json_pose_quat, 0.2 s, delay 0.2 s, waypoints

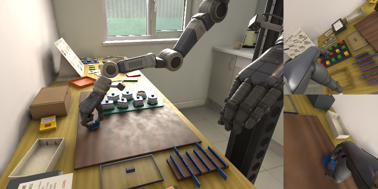R 693 -143 876, 0 -1 -100, 91 42 0, 4, tips 18 33 107, 19 60 108, 6 44 74, -10 40 66, -21 39 60. L 432 286 1099, 0 0 -100, -100 0 0, 96, tips 15 12 123, 21 -106 124, 4 -106 125, -13 -107 122, -28 -104 102. Base. Camera 745 477 1278, -36 -84 -41, -92 40 -1
{"right": {"position": [0.693, -0.143, 0.876], "rotation": [0.001, 0.540, 0.842, -0.002], "gripper": 0.004, "thumb": [0.018, 0.033, 0.107], "index": [0.019, 0.060, 0.108], "middle": [0.006, 0.044, 0.074], "ring": [-0.010, 0.040, 0.066], "little": [-0.021, 0.039, 0.060]}, "left": {"position": [0.432, 0.286, 1.099], "rotation": [0.001, 0.707, -0.707, 0.000], "gripper": 0.096, "thumb": [0.015, 0.012, 0.123], "index": [0.021, -0.106, 0.124], "middle": [0.004, -0.106, 0.125], "ring": [-0.013, -0.107, 0.122], "little": [-0.028, -0.104, 0.102]}, "base": [0.000, 0.000, 0.000]}

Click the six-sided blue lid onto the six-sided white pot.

{"right": {"position": [0.692, -0.145, 0.879], "gripper": 0.001, "thumb": [0.018, 0.035, 0.105], "index": [0.018, 0.056, 0.106], "middle": [0.006, 0.044, 0.073], "ring": [-0.010, 0.040, 0.065], "little": [-0.021, 0.039, 0.059]}, "left": {"position": [0.431, 0.286, 1.099]}}
